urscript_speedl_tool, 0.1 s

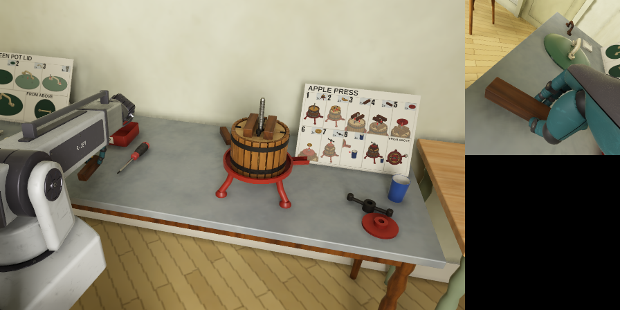R -463 702 1054, -3 99 -13, -98 0 21, 22, tips 15 27 122, 24 64 123, 6 65 122, -8 29 71, -16 30 61. Base. Camera 771, 2 53 84, 100 -3 0

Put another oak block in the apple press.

speedl(in_tool([-0.012, -0.167, -0.156, -0.05, -0.04, 0.59]), a=5)
rq_move(235)
set_thumb([0.000, 0.000, 0.000])
set_index([0.000, 0.000, 0.000])
set_middle([0.000, 0.000, 0.000])
set_ring([0.000, -0.003, -0.011])
set_little([-0.003, 0.000, -0.009])
set_base([0.000, 0.000, 0.00])
